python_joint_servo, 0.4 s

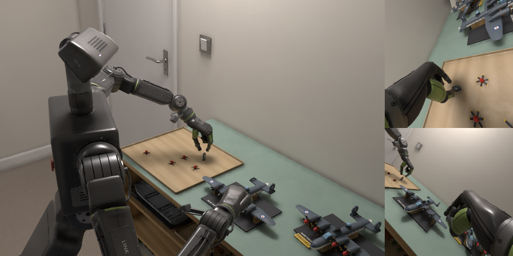R joints 3 51 -19 125 65 -25 -14, 440 -134 159, 45 46 -76, 55 53 65, 0, tips 21 44 80, 18 48 124, 6 44 74, -10 40 66, -22 38 59. L joints 82 70 -107 81 125 -30 -49, 520 395 62, 7 -5 -100, -81 58 -9, 9, tips 15 -30 125, 15 -64 126, 6 -44 74, -10 -40 66, -21 -39 60. Torso joints 458. Base. Camera -28 -1123 969, 28 85 -45, 95 -31 1
right.servo_j([0.053, 0.889, -0.325, 2.190, 1.129, -0.440, -0.241])
right.gripper.move(0.000)
right.move_thumb(0.021, 0.044, 0.080)
right.move_index(0.018, 0.048, 0.124)
right.move_middle(0.006, 0.044, 0.074)
right.move_ring(-0.010, 0.040, 0.066)
right.move_little(-0.022, 0.038, 0.059)
left.servo_j([1.423, 1.219, -1.868, 1.414, 2.178, -0.519, -0.851])
left.gripper.move(0.009)
left.move_thumb(0.015, -0.030, 0.125)
left.move_index(0.015, -0.064, 0.126)
left.move_middle(0.006, -0.044, 0.074)
left.move_ring(-0.010, -0.040, 0.066)
left.move_little(-0.021, -0.039, 0.060)
torso.move(0.458)
base.move(0.000, 0.000, 0.000)

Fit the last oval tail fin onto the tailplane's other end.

right.move_index(0.017, 0.047, 0.125)
right.move_middle(0.006, 0.044, 0.075)
left.servo_j([1.378, 1.204, -1.848, 1.391, 2.210, -0.499, -0.882])
left.move_index(0.015, -0.063, 0.126)
